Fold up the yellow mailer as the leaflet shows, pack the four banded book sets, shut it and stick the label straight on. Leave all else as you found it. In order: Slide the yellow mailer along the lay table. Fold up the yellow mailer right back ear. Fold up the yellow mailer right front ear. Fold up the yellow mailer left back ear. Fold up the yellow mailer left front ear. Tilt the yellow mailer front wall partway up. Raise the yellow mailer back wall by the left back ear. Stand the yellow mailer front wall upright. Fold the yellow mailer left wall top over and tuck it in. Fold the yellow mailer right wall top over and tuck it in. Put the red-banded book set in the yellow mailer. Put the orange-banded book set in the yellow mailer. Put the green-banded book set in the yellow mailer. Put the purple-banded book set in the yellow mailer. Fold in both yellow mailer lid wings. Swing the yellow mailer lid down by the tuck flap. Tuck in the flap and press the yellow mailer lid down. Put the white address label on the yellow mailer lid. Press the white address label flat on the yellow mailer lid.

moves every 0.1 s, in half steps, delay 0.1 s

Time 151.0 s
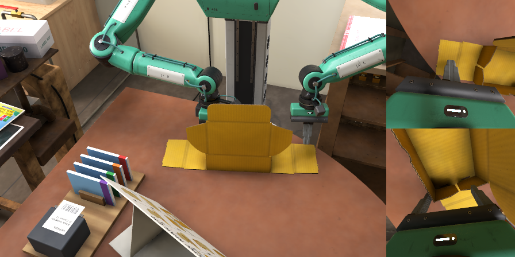C542 R503739499496599486475485404100e420674545 L583736483497597477401500513000e666644508

L561564475523500499500
L528560491509500499500
L504536499
hold
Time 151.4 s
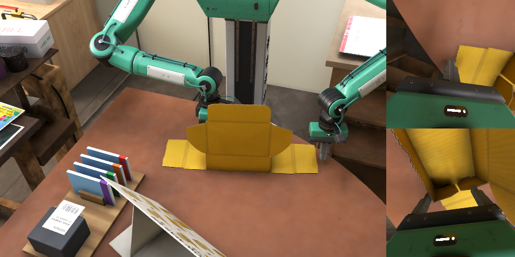C542 R503739499496599486475485404099e420674545 L594749478498600492401500513000e668643511

L498500501
hold
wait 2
L497500499
L494498499
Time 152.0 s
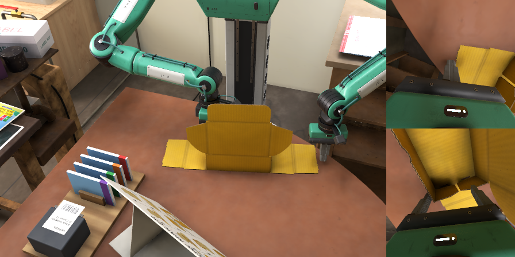C542 R503739499496599486475485404099e421674545 L594750478499600491401500512000e668644510

hold
hold
hold
R498528504 L501516497
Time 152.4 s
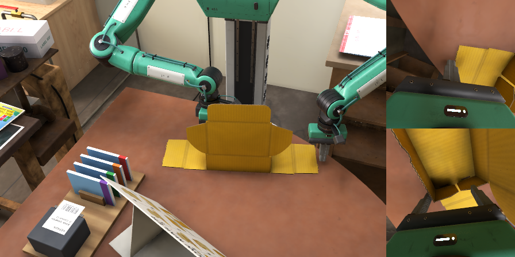C542 R503739499496599486475485404099e421674545 L594749478499600491401500512000e667644510

L503530493
L501528494
L498518497
L482508502
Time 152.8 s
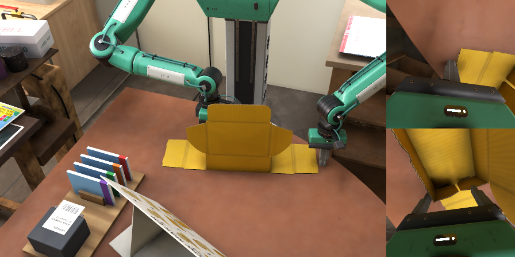C542 R503739499496599486475485404099e421674545 L594754477499600491401500513000e666646509

L469504504
L472502502
hold
L478496503
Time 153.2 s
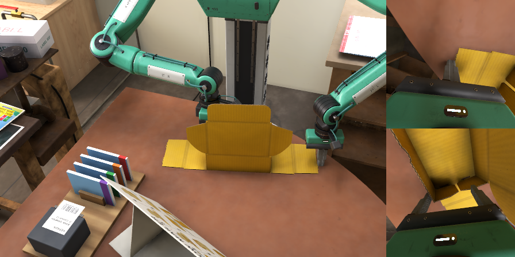C542 R503739499496599486474485404100e421674545 L593754477501600491401502512000e664648508

L478490503
L480480502501500509500
L481472504502500518500
L476468504503502529500e525476519
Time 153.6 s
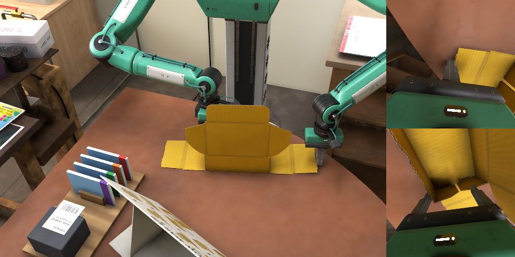C542 R502739498495599485474485405100e420674545 L591752477499600492401500511000e664647508

L475466505504502538500
L467464505504502541500
L461464507504502538500
L451468507503502525500
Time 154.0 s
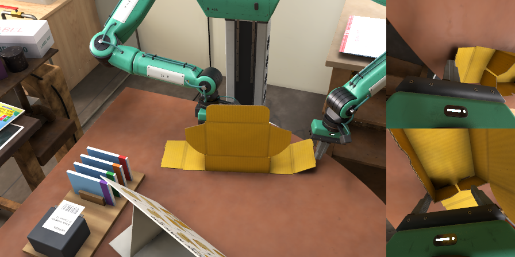C542 R502739498495599485474484405100e420674545 L589745477475597494404476511000e671642514

L444478510501502512500
L434494509
L436516510502502503510
L458552507503500501509
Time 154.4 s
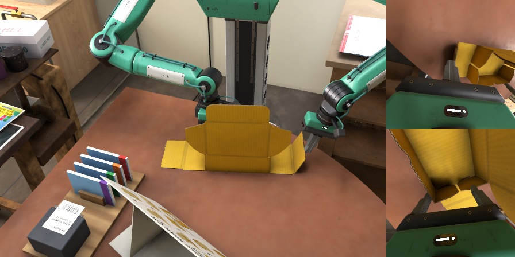C542 R502739498496599485474484405100e421674545 L577738479467594495406467511000e670642513

L485580503502500499516
L497532499
L498486504498500501508e501488497
L488460504e502480496
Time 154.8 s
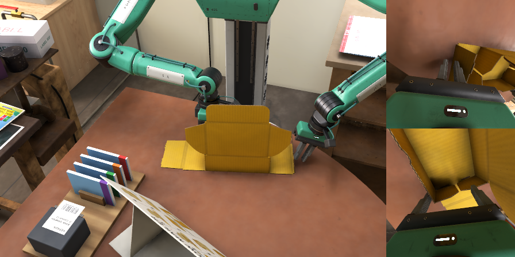C542 R502739498496599485474484405100e420674545 L575748479467594496406468511023e666647510

L476452504500500500508
L465452505497500499500
R501528509512500496507 L455456505491498501508
L449466506489496502500
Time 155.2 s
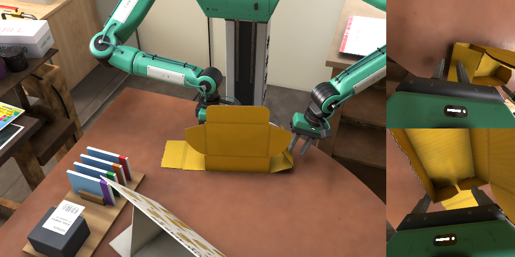C542 R503739498496599485475484405100e420674545 L570739480467594494406468511039e666644509

L447478507488496504505
L444490507487496502500
L441496506488496501505
L444500507489496498500
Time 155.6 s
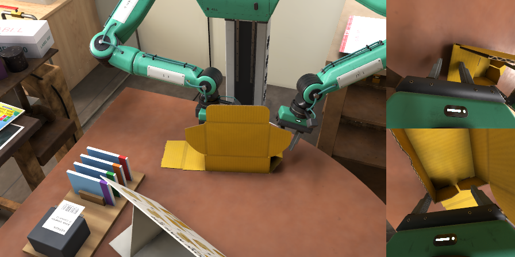C542 R503740498496599485474484405100e421674545 L559735481466593484406468511048e662647506

L451502507488498494508
L462506504490498490500e455520470
L471510503490498490491
L480516502492498491500
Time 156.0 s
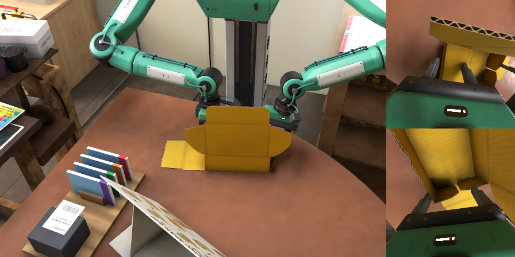C542 R503740498496599484474484405100e421674545 L550736482471593476404473511056e654653500

L487520502494498492492
L489524502493500483500
L491528501493500473500
L496530501494500470500
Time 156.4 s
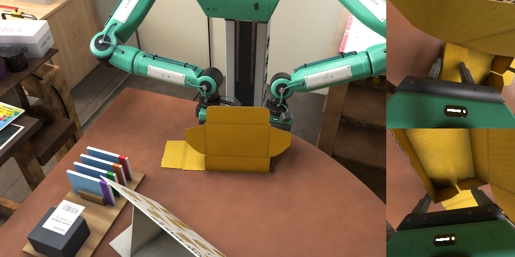C542 R503740498496599484474484405100e421674545 L548739483481593470402484512046e647657497

L497532499498500472496
L503538501503500483500e464512486
L504542499507500493493
L509538499508500497500
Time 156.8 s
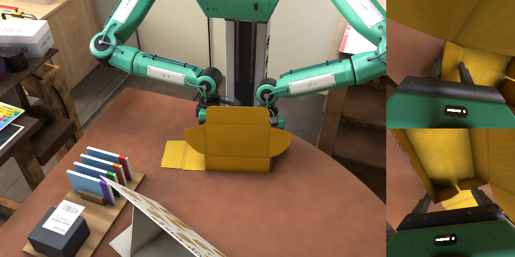C542 R503739498496599484475484405101e421674545 L547746483496595469401500512037e636660492

L509530499504500499490
L513520498
L512514499497500499490
L513508498494500499490
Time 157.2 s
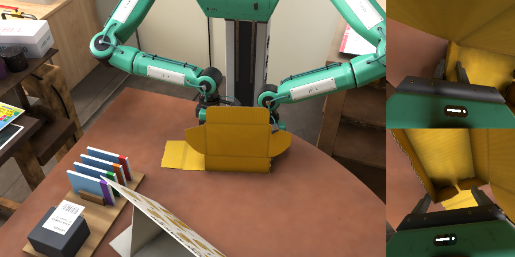C542 R503739498496599484475484405101e421674545 L549750482497596472401500512025e636662493

L513502498491500501490
L513500498481500501500
L512498499472500502500
L512496499470500502500e502516511
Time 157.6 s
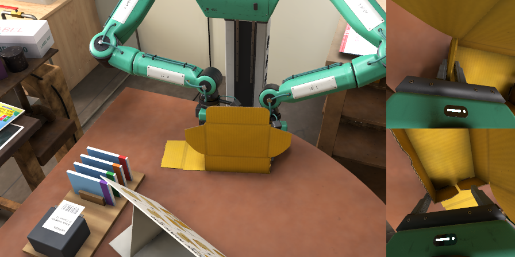C542 R503739498496599484475484405101e421674545 L550751482494592461401499512018e638664495

L510496500471500500491e498516508
L509498499480500499491e499510506
L506500501490500500493
L506500501492500498494
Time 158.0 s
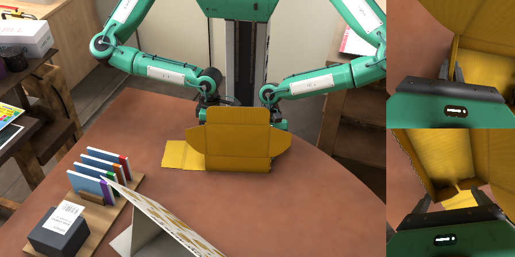C542 R503739498496599484475484405101e421674545 L551750482493585448401499512012e638666496

R498528511 L503500501494500499494
L503500501494500499495
L503500501494500499495
hold
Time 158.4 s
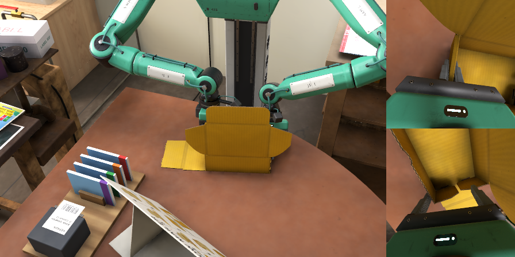C542 R503739498496599484475484405101e421674545 L551750482493585448401499512010e639666497

hold
hold
hold
hold
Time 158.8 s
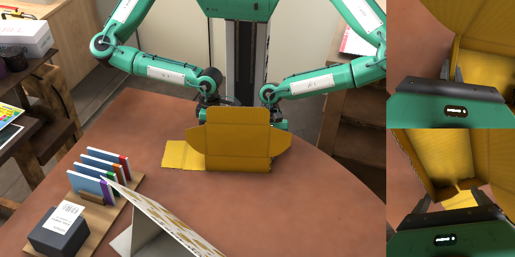C542 R503739498496599484475484405101e421674545 L551750482494585448401500512009e639666497

hold
hold
hold
L501508502
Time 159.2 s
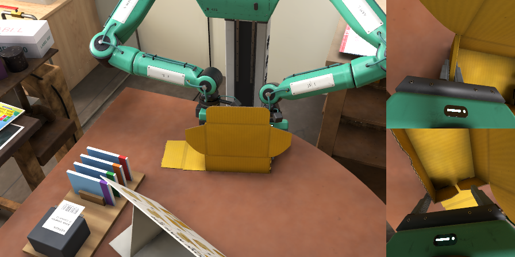C542 R503739498496599484475484405101e421674545 L551750482494585448401500512009e639666497

L501516502
L501526502
R499522513 L501534502
R499496516 L503540501
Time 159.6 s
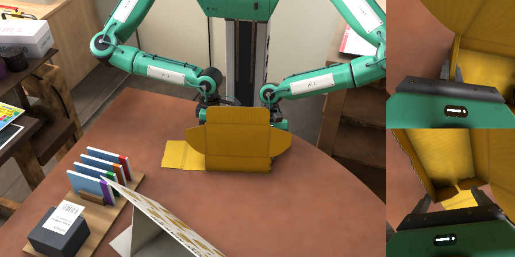C542 R503739498496599484475484405101e421674545 L551750482493585447401500512009e638667497

R494470519515504497500 L503544501
R466460507508512497500
R437468497502522496460 L503542501494500499510
R422480496499540496460 L503540501494500499505
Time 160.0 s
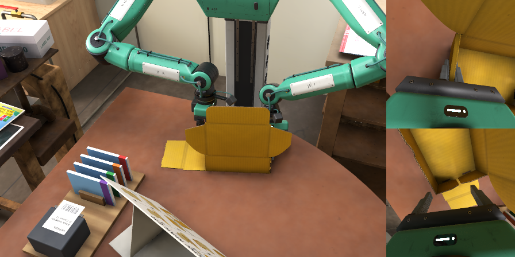C542 R498734501497599490469490406098e418672546 L551751482494585448401500512009e638667497

R421484494498558494460e449490545 L503538501
R419488492500566493460
R422498488500568493460
R424516482500568493470
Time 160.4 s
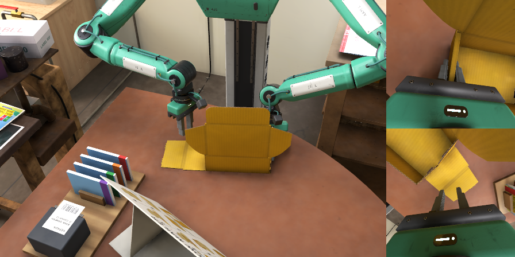C542 R481731499498600491432492427020e407670556 L551752483493587451401499512014e639667497

R428528477501566494500 L504530495486498497486
R430534476501566494500 L504526495
R434538475498568494500 L504520495487498499500
R438546477498568494500 L504518495
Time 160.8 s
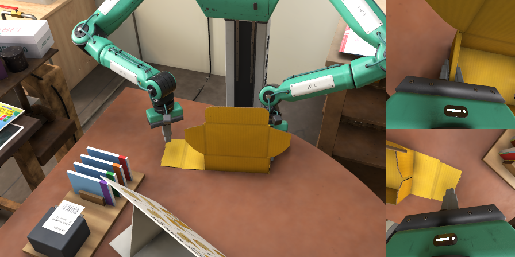C542 R465737494499600492405496469000e402672565 L551752483493587451401500513009e639667497

R449550482498562494500e502520520
R472548490499542496500e505516511
R491540497499522498500
R500524500
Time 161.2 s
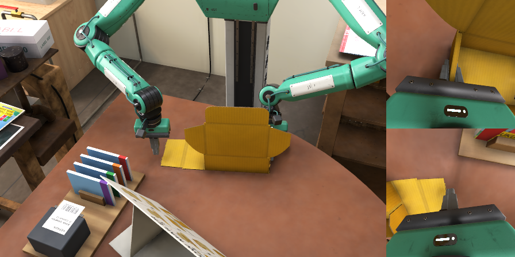C542 R456747491499600492400500508000e402677569 L551752483493587451401500513009e639667497

R502508499498502501500
hold
R501500502
R501502504
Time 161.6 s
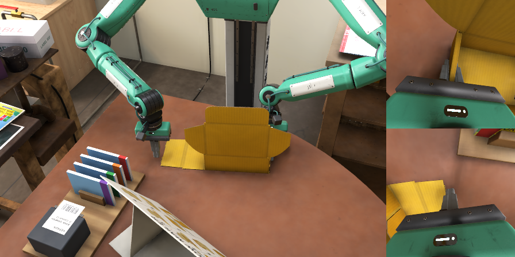C542 R456749491499600491400500510000e403678570 L551752483493587451401500513009e639667497

R499514513500502500500
R499526523502506499500
R498526518
R502518506
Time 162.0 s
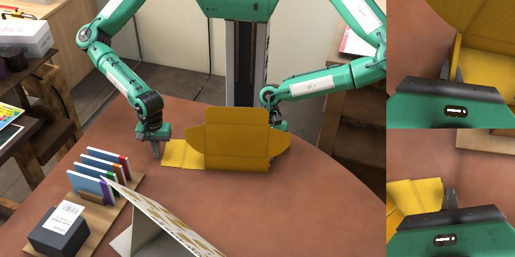C542 R456753494499600492401500512000e403679572 L551752483493587451401500513009e639667497

R516508499
R529502497
R528502498
R518500498499500498500
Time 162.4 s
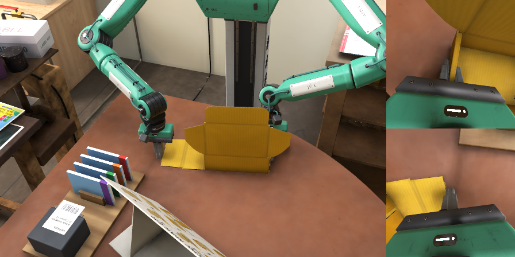C542 R458754494498600492401499513000e404681571 L551752483493587451401500513009e639667497

R516496499
R516490499
R519480499498498489500
R520472501498498482500
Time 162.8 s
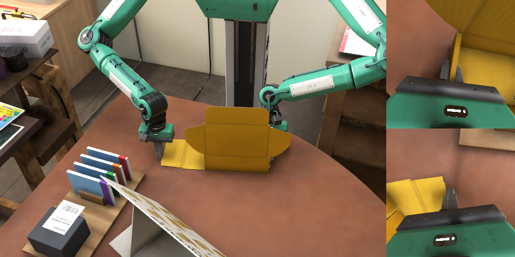C542 R458753494498600492401499514000e404681571 L551752483494587451401500512009e639667497

R523468501498498472500
R527468501497498463500
R532466500494498460500
R538466498496498462500
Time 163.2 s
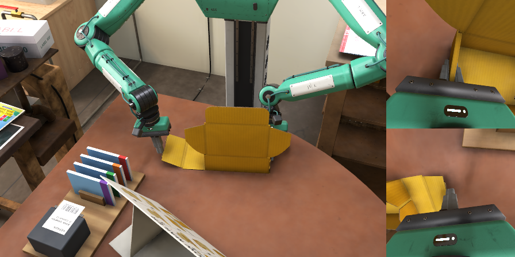C542 R460746493517598489403518513000e401679575 L551752483494587451401500512009e639667497

R547472497497498475500
R555480496e511504485
R564494495e521510474
R565516496501498497510e528520474
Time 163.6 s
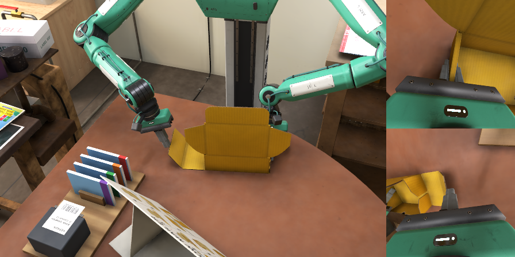C542 R468739492530594486406532512000e399678577 L551752483494587451401500512009e639667497

R540552499502498499509
R516572499503500501516
R502530499500500500500
R504488502500500500516
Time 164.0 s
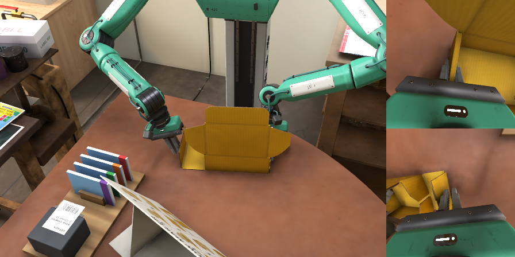C542 R475748491531594488406532512015e404683574 L551752483494587451401500512009e639667497

R513462501
R523452499500500500509
R534454496496500501500
R543460495493502500507
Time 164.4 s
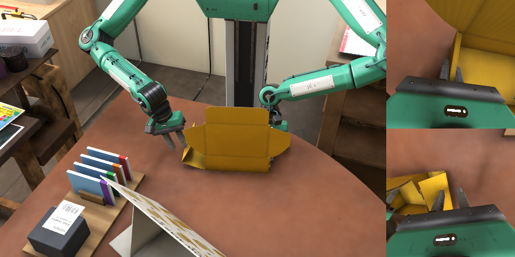C542 R479740491531594486406532512032e405682572 L551752483493587451401500513009e639667497

R550470495488504501500
R554478494487504502506
R557488495487504502500
R557498495488504501504
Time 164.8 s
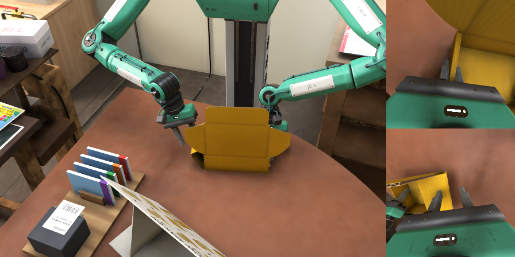C542 R488735490529593478406532512044e407683570 L551752483493587451401500513009e639667497

R554502494491502504500
R545504495491502508508
R537506497491502511500e529510475
R528510498494502512491e526508477
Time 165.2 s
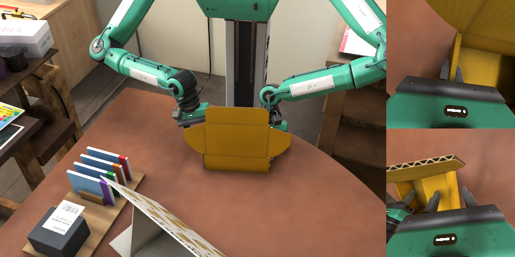C542 R499735488525592470405529512056e414688566 L551752483493587451401500513009e638667497

R520514498495502511500e523508484
R513520498497502509500
R507524500497500517500
R501526502499500527500
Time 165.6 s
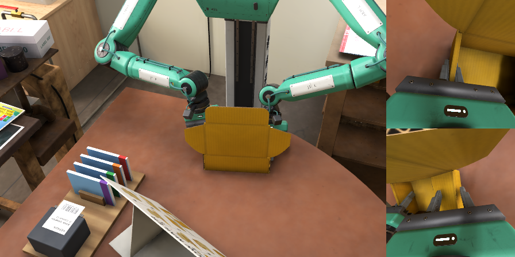C542 R503738488517593467403522512047e418689563 L551752483493587451401500513009e638667497

R498526501501500533500
R497528499503500529495
R494532499507500517500
R494536502508500504494
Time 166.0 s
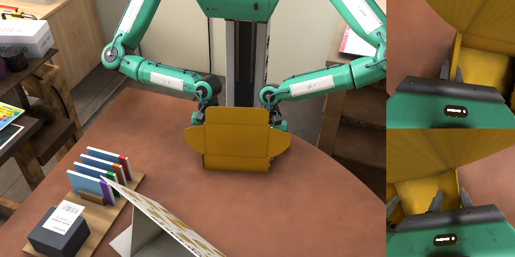C542 R503744488497595468401501512042e425690557 L551752483493587451401500513009e638667497

R492534503507500500500
R491528501504500499490
R488518501
R489510502498500501490
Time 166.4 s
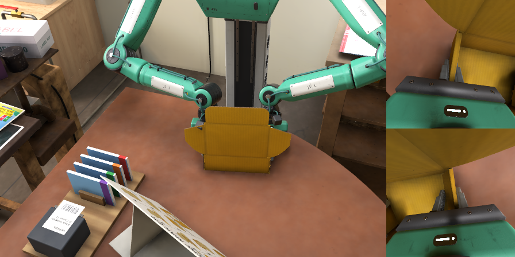C542 R501750488497596472401500513027e427692557 L551752483494587451401500513009e638667497

R487504502494500502490
R489500502489500502495e486496507
R489498502481500504500
R491494501473500504500
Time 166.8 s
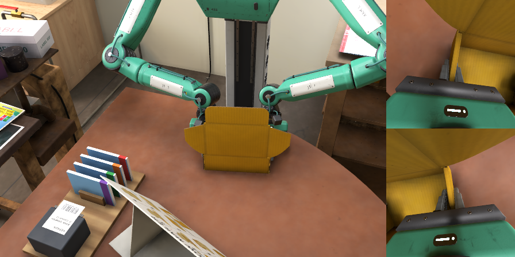C542 R500751489496594466401500513017e425692559 L551752483493587451401500513009e638667497

R491494501469500504500
R492496498469500504500
R494496499481500504500
R494502502492500503484
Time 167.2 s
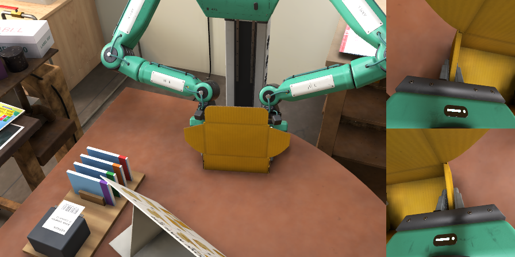C542 R499749488494585448401501512016e423694564 L550752483493587451401500514009e638667497

hold
L507518495
hold
hold
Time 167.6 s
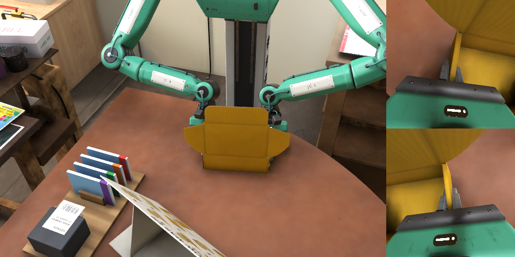C542 R499749488492584447401499513009e423694564 L550752483493587451401500514009e638667497

hold
hold
hold
hold
